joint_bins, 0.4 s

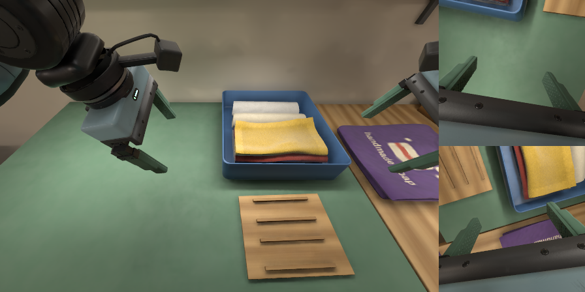R joints 135 72 -73 125 104 -95 -34, 433 -301 203, 23 16 -96, 97 -2 23, 106. L joints 137 42 -77 124 99 -86 -7, 435 102 199, 23 -25 -94, -97 0 -24, 106. Torso joints 316. Base. Head 0 48. Camera 221 0 414, 67 0 -74, 0 -100 0

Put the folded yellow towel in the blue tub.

128 135 132 137 133 129 130 255 128 142 132 141 132 126 128 255 128 128 128 128 128 128
